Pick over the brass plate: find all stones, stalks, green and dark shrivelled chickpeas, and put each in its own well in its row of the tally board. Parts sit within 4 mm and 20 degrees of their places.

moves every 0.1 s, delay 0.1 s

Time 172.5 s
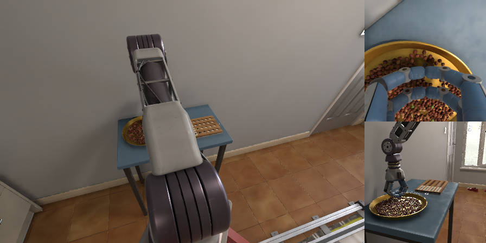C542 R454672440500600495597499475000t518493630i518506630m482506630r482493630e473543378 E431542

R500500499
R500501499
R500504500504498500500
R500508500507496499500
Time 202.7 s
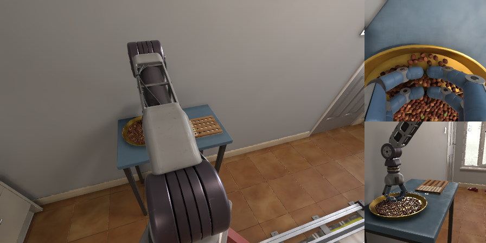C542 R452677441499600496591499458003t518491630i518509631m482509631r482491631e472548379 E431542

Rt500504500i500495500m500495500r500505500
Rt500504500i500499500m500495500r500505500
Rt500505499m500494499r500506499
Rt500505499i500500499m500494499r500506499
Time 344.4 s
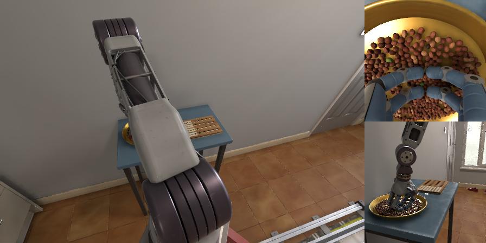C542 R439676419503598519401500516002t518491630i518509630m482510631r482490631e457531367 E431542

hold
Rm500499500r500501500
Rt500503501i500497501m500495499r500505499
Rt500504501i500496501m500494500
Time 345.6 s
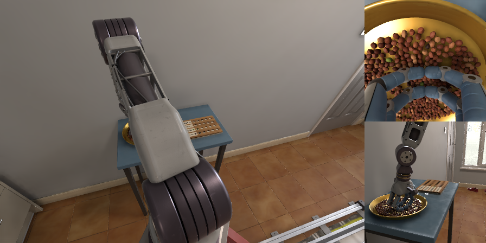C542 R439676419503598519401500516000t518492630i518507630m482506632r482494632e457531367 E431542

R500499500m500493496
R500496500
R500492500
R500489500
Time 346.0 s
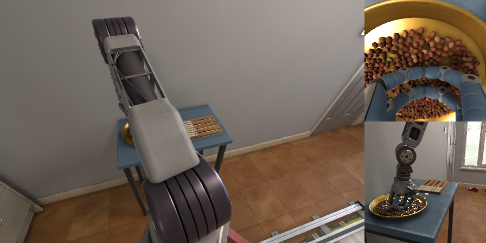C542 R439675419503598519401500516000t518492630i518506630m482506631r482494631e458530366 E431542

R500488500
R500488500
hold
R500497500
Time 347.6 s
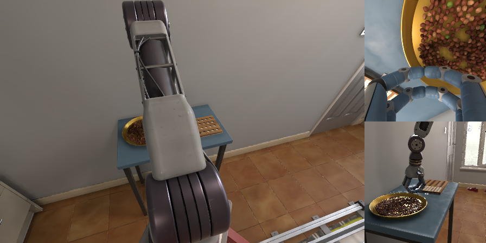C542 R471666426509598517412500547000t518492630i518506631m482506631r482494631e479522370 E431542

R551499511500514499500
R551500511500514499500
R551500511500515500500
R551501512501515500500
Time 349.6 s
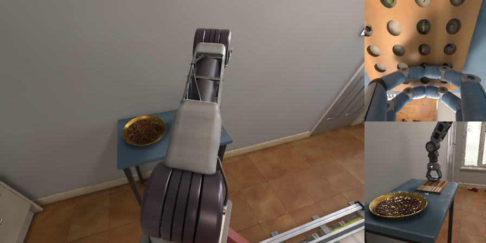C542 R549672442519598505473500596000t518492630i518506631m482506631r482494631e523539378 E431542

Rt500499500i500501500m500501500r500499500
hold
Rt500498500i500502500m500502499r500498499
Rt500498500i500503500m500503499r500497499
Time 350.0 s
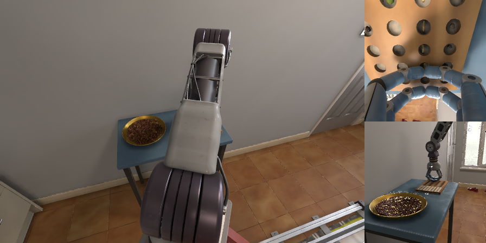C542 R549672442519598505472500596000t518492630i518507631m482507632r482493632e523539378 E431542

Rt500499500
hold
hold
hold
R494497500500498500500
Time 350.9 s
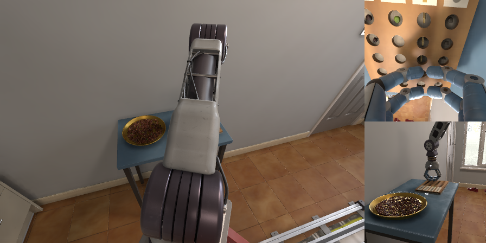C542 R541669442518598507462500593004t518490630i518510631m482510631r482490631e519536378 E431542

R450493499500485500500
R447495498500485500500
R447496499500484500500
R447497499500485501500
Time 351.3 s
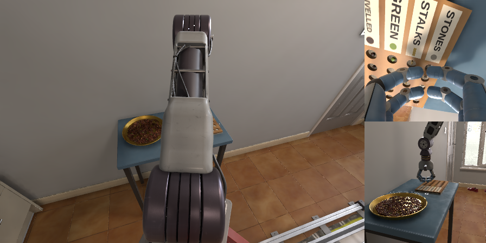C542 R519667442516598512442500581004t518490630i518510631m482510631r482490631e507531377 E431542

R446498499500485501500
R446499499500485500500
R446499498500485500500
R446499498500485500500
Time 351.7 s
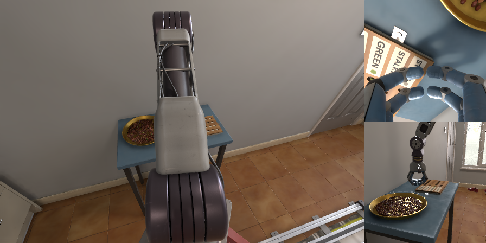C542 R496666442513598515425500566004t518490630i518510631m482510631r482490631e494529376 E431542

R446500498500485500500
R446502498499485501500
R447501498499485501500
R446502498500485500500
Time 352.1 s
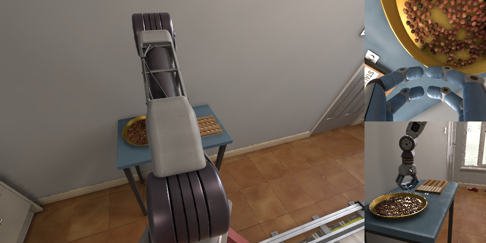C542 R475666441510598517413500550004t518490630i518510631m482510631r482490631e480529374 E431542

R446502498500485500500
R446503498500484501500
R447504497500485501500
R452505497500488500500
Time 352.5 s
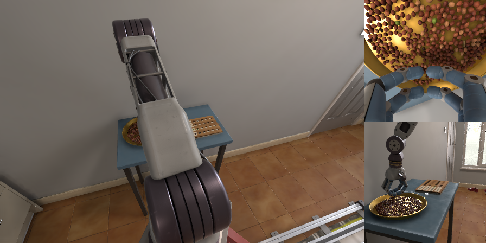C542 R451667440506598519404500528004t518490630i518510631m482510631r482490631e468532372 E431542

R460506498500490500500
R471506499500493501500
R481506499
R491504499500499500500
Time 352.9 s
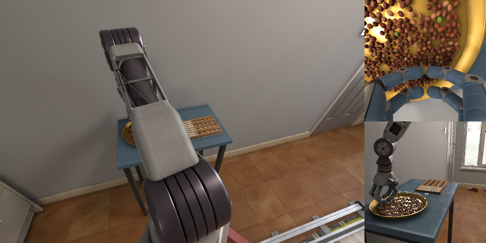C542 R432670440503598519401500513004t518490630i518510631m482510631r482490631e458537370 E431542

hold
hold
hold
R500505499500498501500
R500510498500496501500
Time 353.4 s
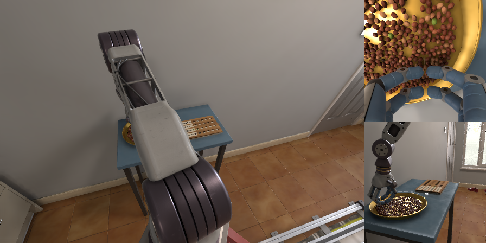C542 R431670439503598519401500512004t518490630i518510631m482510631r482490631e457539370 E431542

R500511499
R500509499500499500500
R500508499500499500500
R500506500
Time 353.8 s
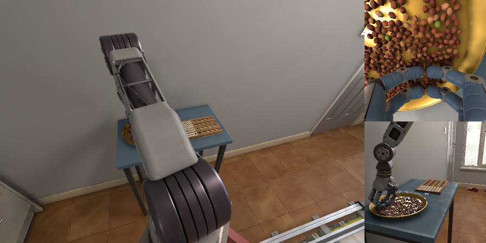C542 R431674439501598519400500508004t518490630i518510631m482510631r482490631e457541371 E431542

R500504500
R500503500
hold
Rt500500501
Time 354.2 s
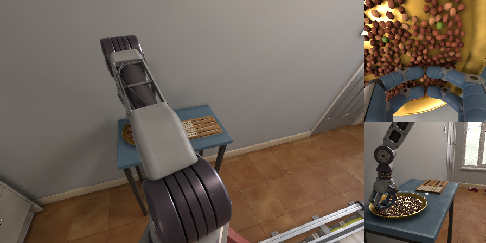C542 R431676439501598519400499508003t518490630i518509630m482510631r482490631e457543371 E431542

hold
hold
Rt500499501i500501501
hold
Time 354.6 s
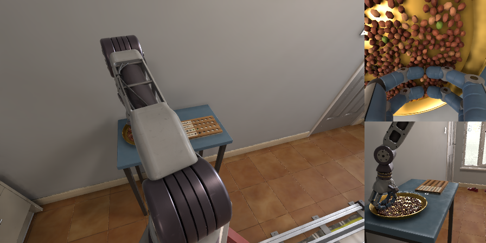C542 R431676439501598519400499508003t518491630i518509630m482510631r482490631e457543371 E431542

hold
hold
Rm500499500r500501500
Rt500503501i500497501m500495500r500505500
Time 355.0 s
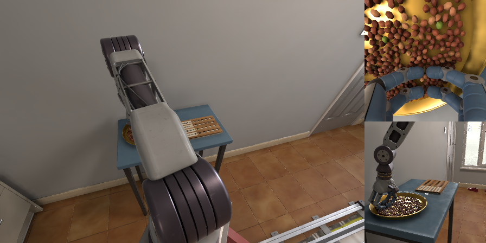C542 R431676439501598519400499508003t518491630i518509630m482510631r482490631e457543371 E431542

Rt500504501i500496501
Rt500504501i500496501m500494500r500505500
Rt500499500i500501500m500494499r500506499
Rm500493499r500506499
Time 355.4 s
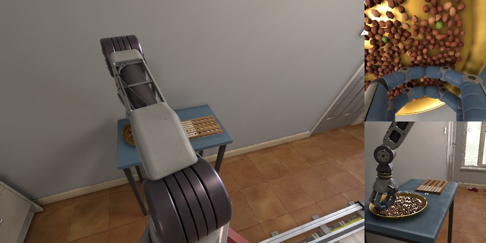C542 R431676439501598519400499508000t518493631i518508631m482507632r482493632e457543371 E431542

Rt500501499i500497499m500497498r500503498
Rt500504498i500494498m500494495r500506495
R500500500i500494497m500493494r500507494
R500497500i500494497
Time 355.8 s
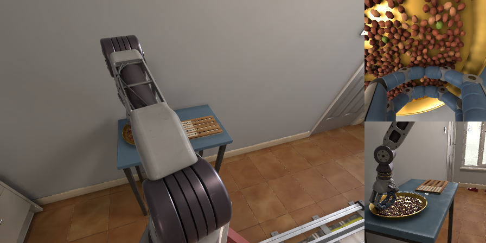C542 R431676439501598519400499508000t518493630i518507630m482506633r482494632e457543371 E431542

R500493500t500504498i500493497
R500490500
R500488500
R500488500
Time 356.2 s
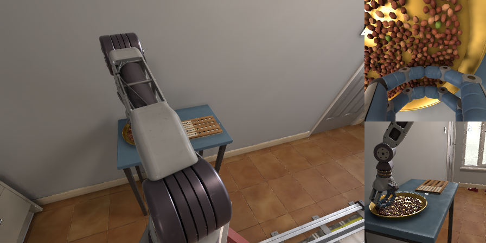C542 R431673439501598519400499508000t518493631i518507631m482505631r482494631e457540370 E431542

R500491500
hold
hold
R502500500
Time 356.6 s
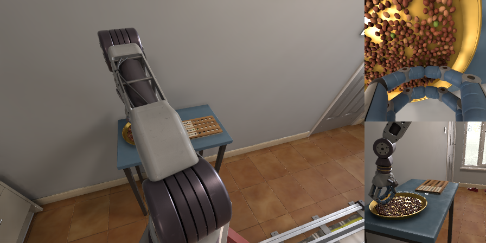C542 R431670439501598519400499508000t518493631i518507631m482505631r482494631e457538370 E431542

R509497500500502500500
R517495501500505500500
R529495502500510500500
R539495503500513500500
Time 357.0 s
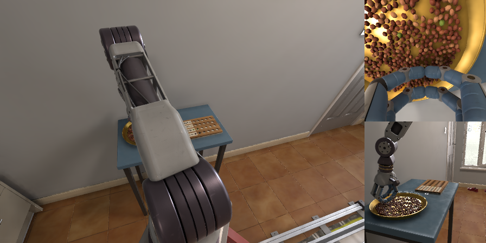C542 R435669439502598519401499511000t518493631i518507631m482505631r482494631e459536370 E431542

R547495503500514500500
R551497503500514500500
R553497504500514500500
R553497503500514499500
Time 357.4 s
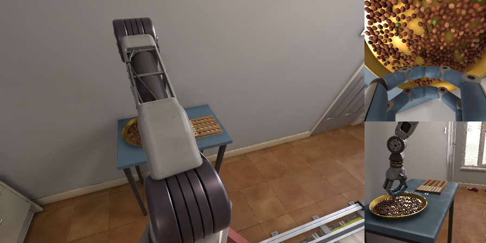C542 R451667440505598519404499529000t518493631i518507631m482505631r482494631e470531372 E431542

R553498503500515499500
R553499503500514500500
R553499503500514500500
R553499503500514500500
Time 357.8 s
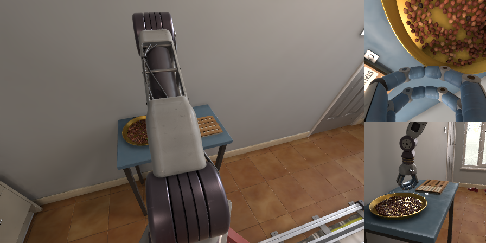C542 R478666441509598517414499551000t518493631i518507631m482505631r482494631e483529374 E431542

R553500503500515499500
R553501502500515499500
R552502502500514500500
R553501503500514500500
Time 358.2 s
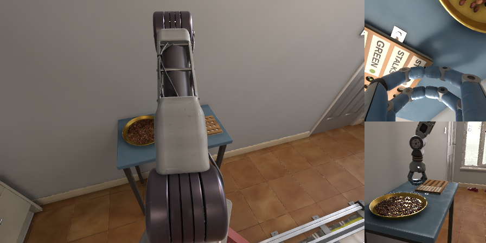C542 R501666442513598514427499569000t518493631i518507631m482505631r482494631e496529376 E431542

R553502503500514499500
R553502502500514499500
R552503502500514500500
R552505502500514500500
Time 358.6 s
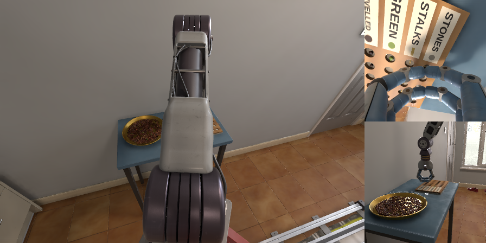C542 R524667443516598511444500583000t518493631i518507631m482505631r482494631e509531377 E431542

R550506502500514500500
R547507501500514500500
R539509501500512499500
R529509501500509499500
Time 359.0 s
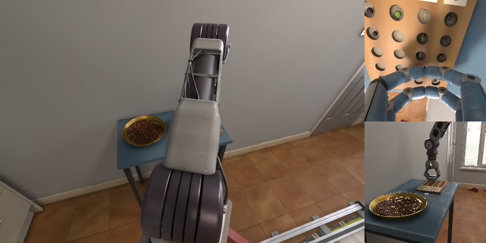C542 R546669443517598507463499593000t518493631i518507631m482505631r482494631e522537377 E431542

R517507501500506500500
R509505500500504500500
hold
R500501500
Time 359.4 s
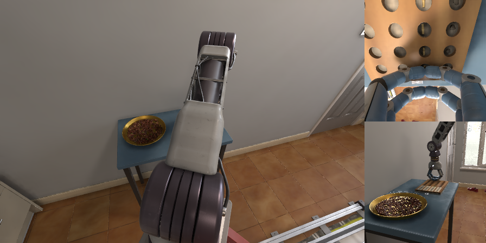C542 R555672443518598505473500596000t518493631i518507631m482505631r482494631e527541378 E431542

hold
hold
Rt500502499i500497498m500496498r500504498
Rt500499500i500499500m500499500r500501500
Ri500501500m500501500r500499500
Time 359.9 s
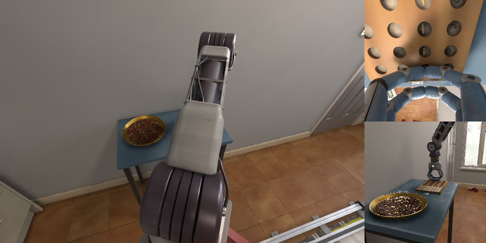C542 R555673443518598505473500596000t518493631i518507631m482506631r482494631e527542378 E431542

Rt500499500
Rt500497500i500504500m500504499r500497499
Rt500498499
Ri500502499
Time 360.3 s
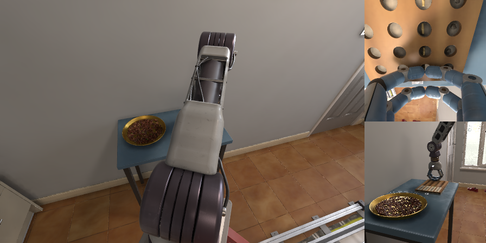C542 R555673443518598505473500596002t518491631i518509631m482508631r482492631e527541378 E431542

Rm500501500
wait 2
R495497499500499500500t500498501i500502500m500502500r500498500
R487494498500498500500
R476492497500496500500
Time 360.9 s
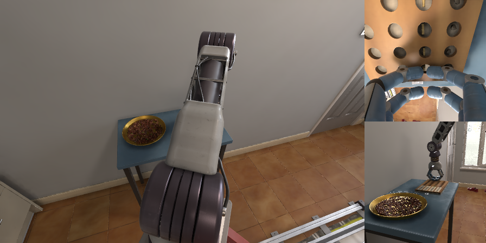C542 R555673443518598505473500596004t518490630i518510630m482510631r482490631e526541378 E431542

R467492494500495500500
R458492493500494500500
R451493491500494500500
R447495491500494500500
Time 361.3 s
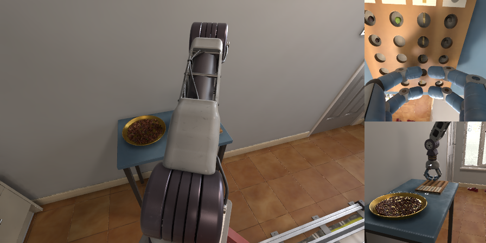C542 R541669441518598507465500594008t518488631i518512630m482512631r482488631e518534377 E431542

R447496491499494500500
R448497491499495500500
R448497490500494500500
R447498490500494501500
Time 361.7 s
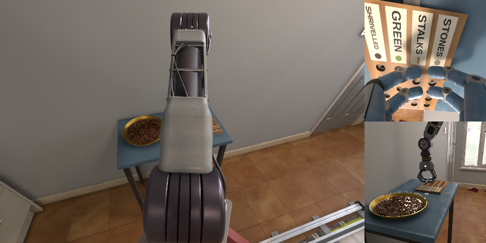C542 R520667438518598508458500591008t518488631i518512630m482512631r482488631e504529376 E431542

R447499491500494501500
R447500491500494500500
R447500491500494500500
R447500490500495500500
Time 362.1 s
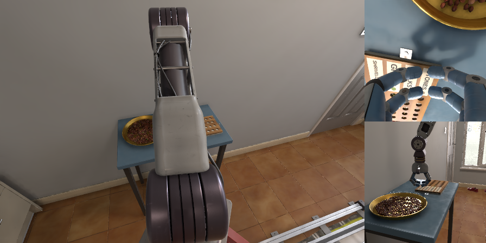C542 R494666433517598510449500586008t518488631i518512630m482512631r482488631e490526374 E431542

R447500491500495501500
R447501491500494501500
R448502491499494500500
R447502490499494500500
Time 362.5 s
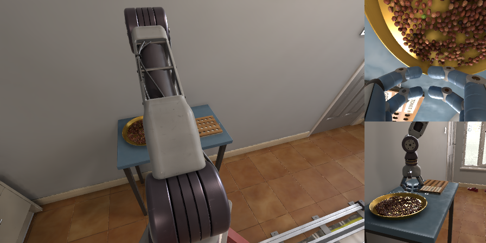C542 R474666430516598511443500582008t518488631i518512630m482512631r482488631e475526371 E431542

R447502490500494501500
R447503491500494501500
R449505491500495500500
R454505492500495500500
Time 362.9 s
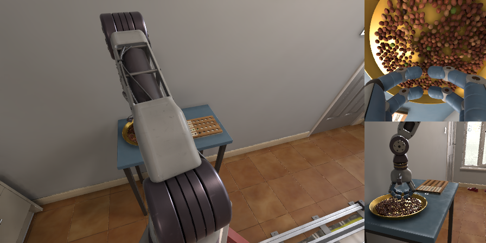C542 R447667426515598512435500576008t518488631i518512630m482512631r482488631e461529367 E431542

R461505493500496500500
R471506494
R480506496500499501500
R491503498500499501500
